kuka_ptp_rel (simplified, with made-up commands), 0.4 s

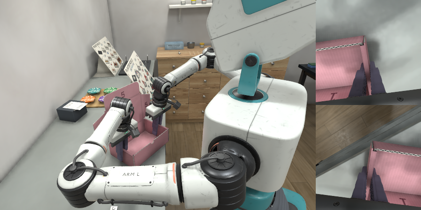R joints 103 31 -106 107 -92 76 -99, 468 -112 28, 18 -2 -98, 10 100 0, 9. L joints 82 31 -80 102 -105 92 -117, 491 107 29, 18 -2 -98, 10 100 0, 10. Torso joints 299. Base. Camera -24 554 625, 51 -72 -48, -83 -56 -4

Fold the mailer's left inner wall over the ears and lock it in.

R: PTP_REL {A1 0.05, A2 0.06, A3 0.00, A4 0.22, A5 -0.07, A6 0.00, A7 0.18}
R: GRIP(0.0)
L: PTP_REL {A1 0.84, A2 0.21, A3 0.49, A4 0.61, A5 0.24, A6 0.54, A7 0.29}
L: GRIP(8.3)
